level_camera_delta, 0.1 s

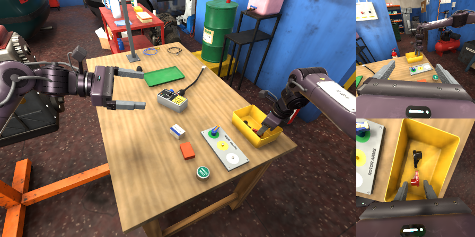R 359 566 493, -11 98 18, 68 -6 73, 41. L -108 300 411, 95 25 18, 14 16 -98, 110. Camera 619, 0 71 70, 100 0 0

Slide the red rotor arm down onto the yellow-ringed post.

R499518502501500500500 L500500500
